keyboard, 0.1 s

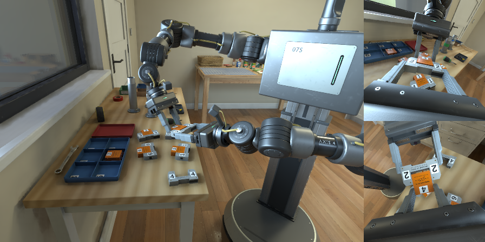R -21 335 656, 44 81 -38, -65 0 -76, 45. L 30 328 612, -73 25 63, 65 0 76, 90. Camera 445, 1 43 90, 100 -3 0

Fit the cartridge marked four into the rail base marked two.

R> x10 L> a3 f1 w3 x2
